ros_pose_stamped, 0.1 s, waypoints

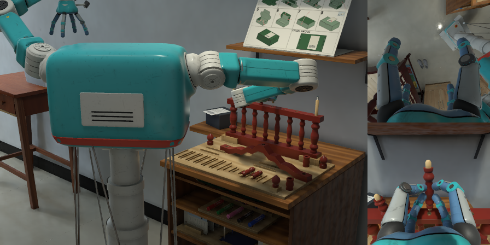R 471 -507 280, 82 -58 -3, -42 -56 -71, 19, tips 0 -14 121, 17 0 121, 0 19 122, -15 0 122. L 439 312 505, 0 0 -100, 0 -100 0, 126, tips 0 73 123, 73 0 123, 0 -73 123, -73 0 123. Base. Camera -1501 -368 746, 95 11 -30, 11 -99 -1
right_pose: {position: {x: 0.4713, y: -0.5074, z: 0.2798}, orientation: {x: -0.547, y: 0.465, z: -0.693, w: 0.062}}
right_gripper: {position: 0.0188}
right_thumb: {thumb_x: 0.0000, thumb_y: -0.0136, thumb_z: 0.1208}
right_index: {index_x: 0.0174, index_y: 0.0000, index_z: 0.1212}
right_middle: {middle_x: 0.0000, middle_y: 0.0185, middle_z: 0.1219}
right_ring: {ring_x: -0.0151, ring_y: 0.0000, ring_z: 0.1216}
left_pose: {position: {x: 0.4393, y: 0.3118, z: 0.5046}, orientation: {x: 1.000, y: 0.000, z: -0.001, w: 0.001}}
left_gripper: {position: 0.1261}
left_thumb: {thumb_x: 0.0000, thumb_y: 0.0727, thumb_z: 0.1231}
left_index: {index_x: 0.0728, index_y: 0.0000, index_z: 0.1231}
left_middle: {middle_x: 0.0000, middle_y: -0.0728, middle_z: 0.1231}
left_ring: {ring_x: -0.0728, ring_y: 0.0000, ring_z: 0.1231}
base: {forward: 0.0000, left: 0.0000, turn_left: 0.000}

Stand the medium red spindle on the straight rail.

right_pose: {position: {x: 0.4709, y: -0.5080, z: 0.2795}, orientation: {x: -0.549, y: 0.467, z: -0.691, w: 0.063}}
right_gripper: {position: 0.0039}
right_thumb: {thumb_x: 0.0000, thumb_y: -0.0089, thumb_z: 0.1184}
right_index: {index_x: 0.0090, index_y: -0.0020, index_z: 0.1174}
right_middle: {middle_x: 0.0000, middle_y: 0.0086, middle_z: 0.1169}
right_ring: {ring_x: -0.0052, ring_y: -0.0020, ring_z: 0.1166}
left_pose: {position: {x: 0.4395, y: 0.3116, z: 0.5049}, orientation: {x: 1.000, y: 0.000, z: 0.000, w: 0.000}}
